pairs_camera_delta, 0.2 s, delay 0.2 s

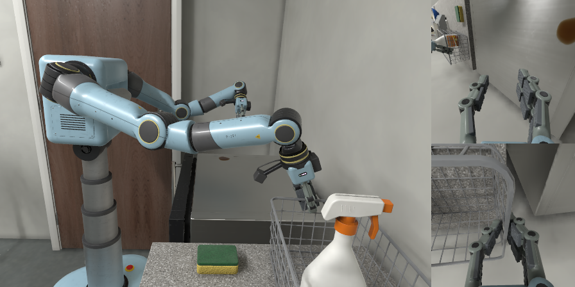R 238 159 677, 37 85 36, -2 -38 92, 5. L 124 -84 1261, 0 84 -55, -5 55 84, 47. Camera 1340, 4 -95 -30

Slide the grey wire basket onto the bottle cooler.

R: position x=-1 y=-2 z=+6 rotation rx=+0.2 ry=+0.2 rz=+0.0 grip=-5 | L: position x=+0 y=+0 z=+0
